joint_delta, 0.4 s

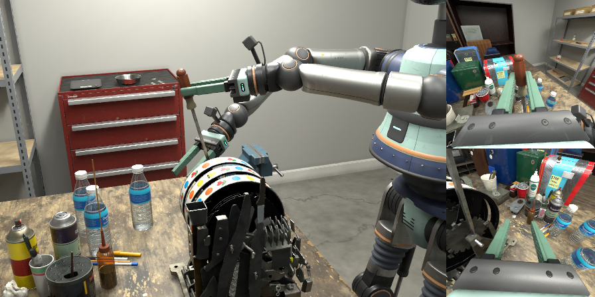R joints 99 3 -139 48 -147 -1 102, 751 -13 1073, 76 47 -45, 51 -86 -3, 45. L joints 102 25 -94 69 -137 23 62, 744 62 1305, 90 -41 -15, -40 -91 8, 22. Torso joints 434. Camera 941 1044 1540, -25 -90 -35, -96 28 -2

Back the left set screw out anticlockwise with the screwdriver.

R568611645669606576293500 L485513517514468505519478
